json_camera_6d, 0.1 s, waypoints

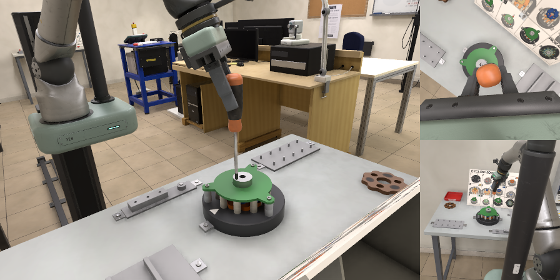R 38 -70 487, 41 87 28, -21 39 -90, 33. Base. Camera 389, -6 -91 -40
{"arm": {"position": [0.038, -0.070, 0.487], "rotation": [0.887, -0.310, -0.344, -0.210, 0.391, -0.896], "gripper": 0.033}, "base": [0.000, 0.000, 0.000]}

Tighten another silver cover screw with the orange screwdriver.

{"arm": {"position": [0.072, -0.059, 0.476], "rotation": [0.849, -0.518, 0.106, 0.315, 0.336, -0.888], "gripper": 0.001}, "base": [0.001, 0.000, 0.000]}
